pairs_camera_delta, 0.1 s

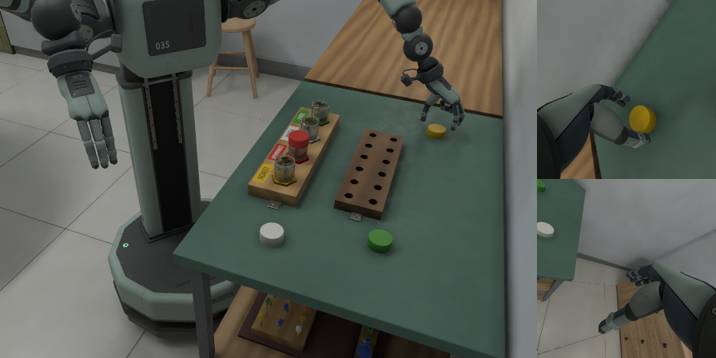R -271 -58 777, -3 79 61, 48 55 -68, 81, tips 13 -10 103, 18 89 104, 3 90 105, -11 90 102. L 442 -149 1239, -3 79 61, -89 -30 33, 64, tips 13 -1 104, 20 -77 105, 5 -78 105, -9 -34 55. Base. Camera 667, 3 -79 -61

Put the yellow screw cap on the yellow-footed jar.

R: position x=+0 y=+0 z=+0 rotation rx=+0.1 ry=+0.0 rz=-0.1 | L: position x=-1 y=+5 z=+5 grip=-8 thumb thumb_x=-1 thumb_y=-5 thumb_z=+0 index index_x=+0 index_y=+4 index_z=+0 middle middle_x=+0 middle_y=+5 middle_z=+0 ring ring_x=+0 ring_y=+0 ring_z=+0 | base forward=+0 left=+0 turn_left=+0.0
